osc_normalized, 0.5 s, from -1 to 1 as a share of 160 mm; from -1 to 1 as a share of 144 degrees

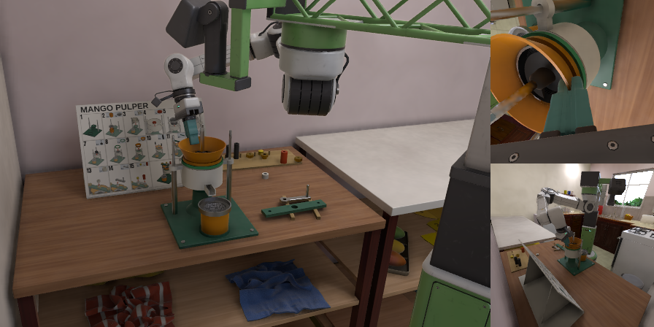R 723 -34 212, -42 17 -89, 83 -33 -45, 2. Base. Camera -175 910 703, 55 -74 -40, -79 -61 4

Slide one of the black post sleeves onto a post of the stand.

[0.000, 0.000, 0.000, 0.000, 0.000, 0.000, 0.28, 0.000, 0.000, 0.000]
